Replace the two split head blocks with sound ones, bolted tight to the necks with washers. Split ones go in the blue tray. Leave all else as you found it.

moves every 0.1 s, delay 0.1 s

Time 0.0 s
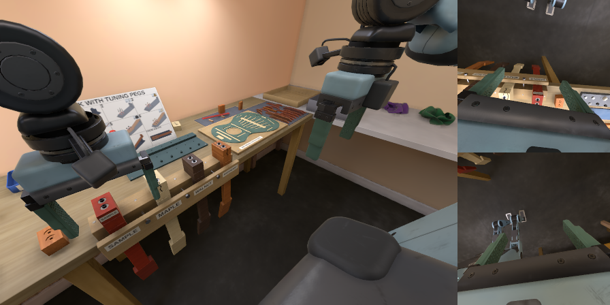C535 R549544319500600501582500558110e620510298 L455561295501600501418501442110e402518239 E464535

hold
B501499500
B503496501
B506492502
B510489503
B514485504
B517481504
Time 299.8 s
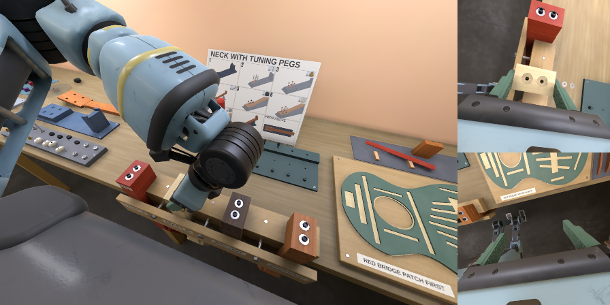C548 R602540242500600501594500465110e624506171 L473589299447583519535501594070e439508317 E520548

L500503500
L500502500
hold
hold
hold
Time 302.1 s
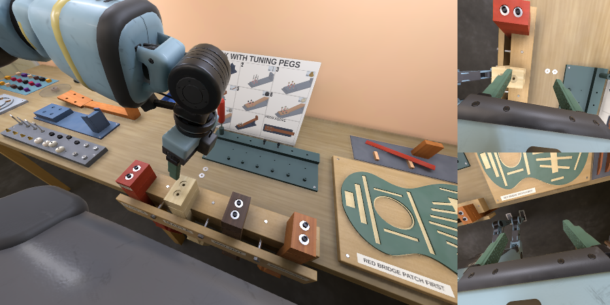C548 R602540242500600501594500465110e624506171 L477578315475596510546502589083e414510315 E520548

L506524524493506486500e480523501
L506535522494505488500
L504542515496503492500
L502542507498502495500
L500532502
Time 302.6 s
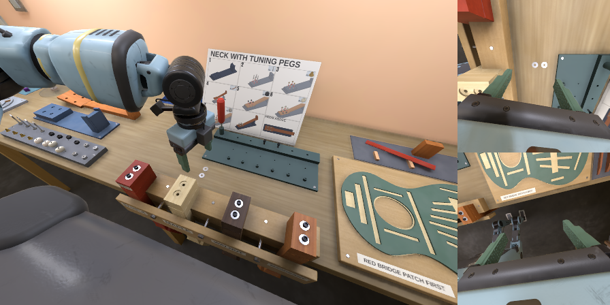C548 R602540242500600501594500465110e624506171 L480593327498600500555501583083e405523316 E520548

L500521500500503500500
L501510499500518500500e503504502
L501504499500535500500e501501501
L500502500500543499500
L499502500500544500500e499503501
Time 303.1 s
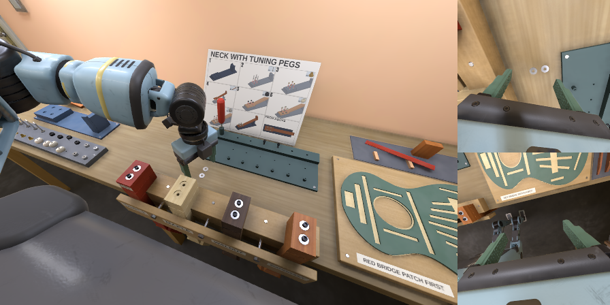C548 R602540242500600501594500465110e624506171 L480603327500600500576500565083e406529318 E520548

L499502500500545500500
L501501500500545500500e500500501
L500501500499544500500
L500501500499541500500
L500501500500526499500
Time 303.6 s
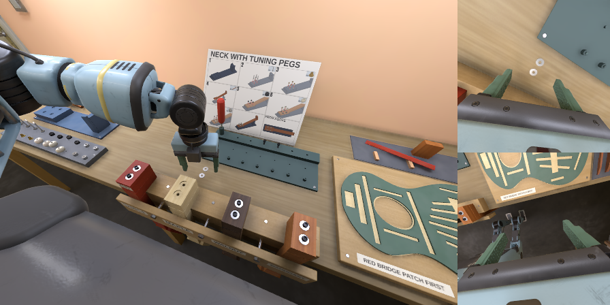C548 R602540242500600501594500465110e624506171 L480604327500600500599500487083e406530318 E520548

hold
L500500500500501500500
hold
L500501500500500500460
L500504499500500500460e502497501
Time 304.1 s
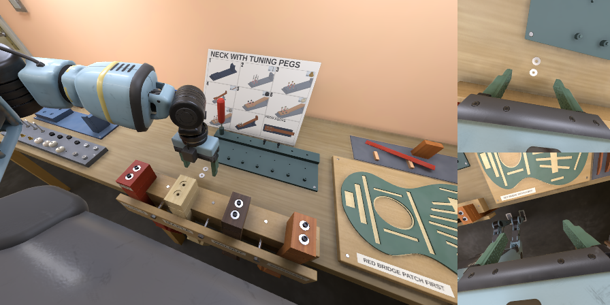C548 R602540242500600501594500465110e624506171 L480604327500600500594500465083e405531318 E520548

L500509499500500500460e503499501
Re501501500 L500514500500500500462e502505502
L500517500
L500515500
L500511500
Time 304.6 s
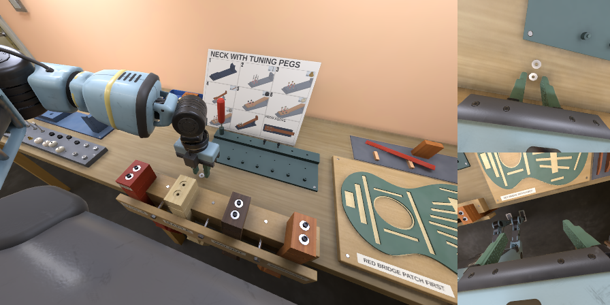C548 R602540242500600501594500465110e625506171 L480611327500600500593500464028e406532318 E520548

L500504500
L500502500
hold
hold
L500502500500500501472
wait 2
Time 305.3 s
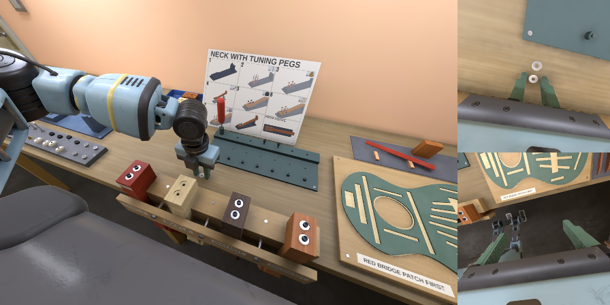C548 R602540242500600501594500465110e625506171 L480612327500600500593500464026e407534319 E520548

hold
hold
hold
hold
L499496500
L499487500
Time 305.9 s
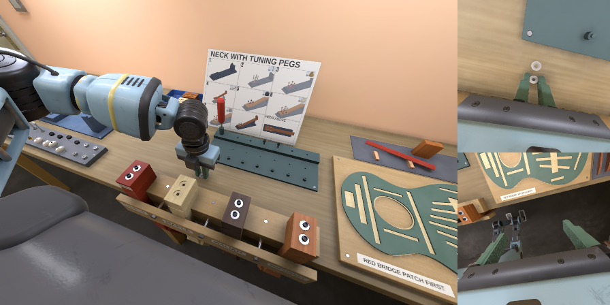C548 R602540242500600501594500465110e625506171 L480612327500600500593500464017e407534319 E520548

L500473500
L500462500
L500455500e495479494
L500452498e495476493
L499453491e494478492
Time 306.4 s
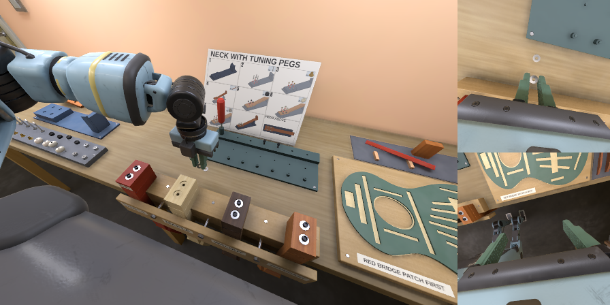C548 R602540242500600501594500465110e625506171 L480597327500600500594500465017e405527317 E520548

L496459482e492481491
L494469470500499500500
L492480459
L491491456
L492495460e493494494
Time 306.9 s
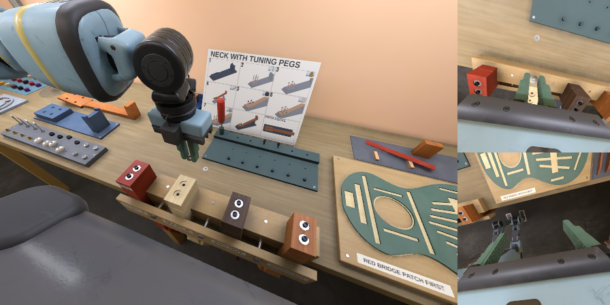C548 R602540242500600501594500465110e625506171 L478577314500600501594500465017e400518312 E520548

L495502473e497496497
L498507487e499500500
L500507495e500501501
L500503499
hold
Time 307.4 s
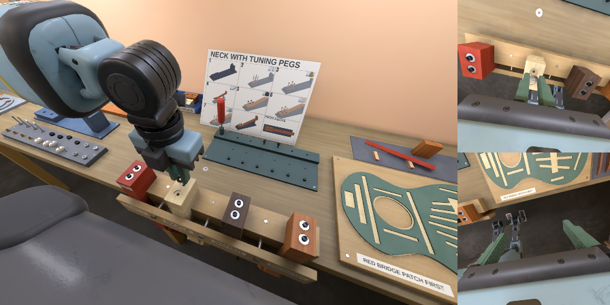C548 R602540242500600501594500465110e625506171 L475578302500600500594500465017e398517311 E520548

hold
L500504501
L500508502
L501512502
L501513502
L500511501
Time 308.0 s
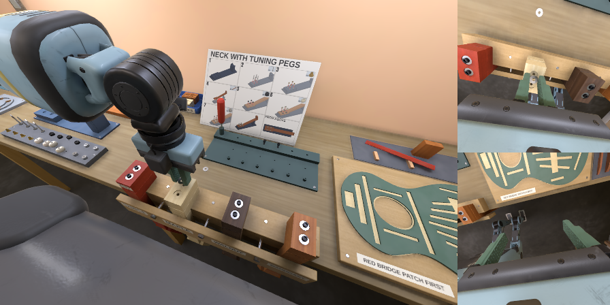C548 R602540242500600501594500465110e625506171 L475581302500600500594500465017e399518311 E520548

L500507500
L500504500
hold
hold
L500501500500500500510
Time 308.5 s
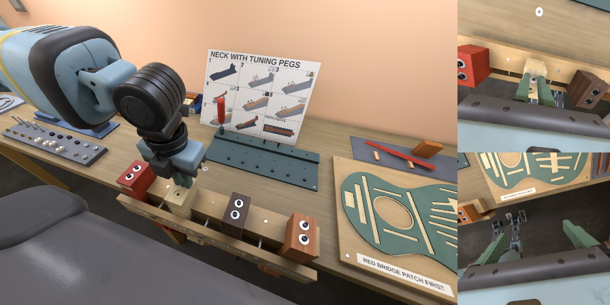C548 R602540242500600501594500465110e625506171 L475585303500600500594500465016e399520312 E520548

L500501500500500500507
hold
hold
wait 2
L500495500500500500505
L500489503
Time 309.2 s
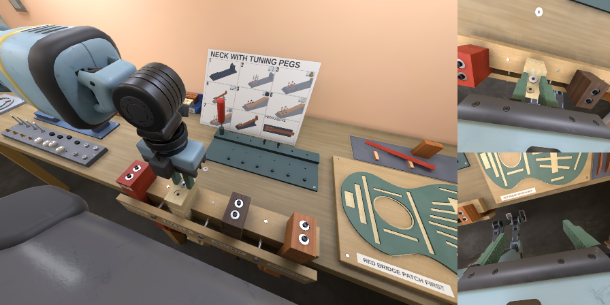C548 R602540242500600501594500465110e625506171 L475585303500600500594500465024e399520312 E520548

L503485515
L507485529e504494500
L509491539e508497503
L510499544e511502506
L510509545e515507509
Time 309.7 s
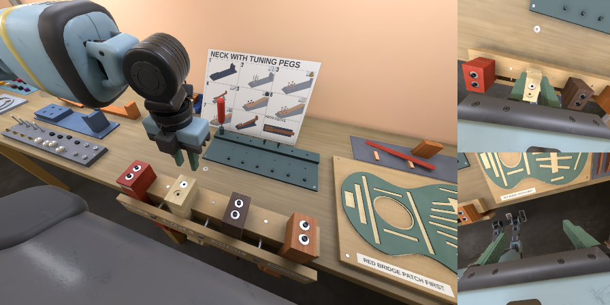C548 R602540242500600501594500465110e625506171 L478578314500600500594500465029e400518312 E520548

L509517542500500500500e515510510
L507530532e513515510
L505540520e511517509
L502543510
L500540503
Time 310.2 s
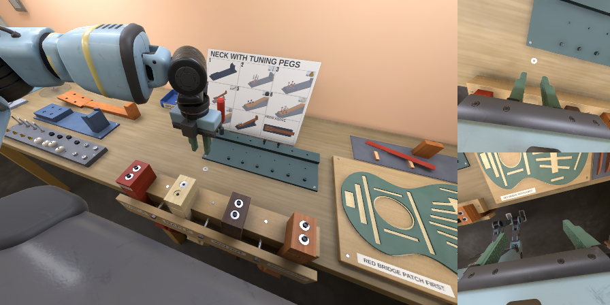C548 R602540242500600501594500465110e625506171 L482590333500600499594500466029e407524317 E520548

L500531500
L500518499
L500508500
hold
hold
